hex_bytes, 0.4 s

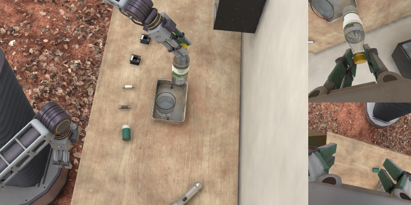R -277 1289 530, 0 100 0, 12 0 99, 112. L 108 1202 889, 65 74 -15, 23 0 97, 30. Camera 1528, 1 88 48, 100 -1 0

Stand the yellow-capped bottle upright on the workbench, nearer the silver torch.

82D6728048008008000028386007D683C7ED83BC8F
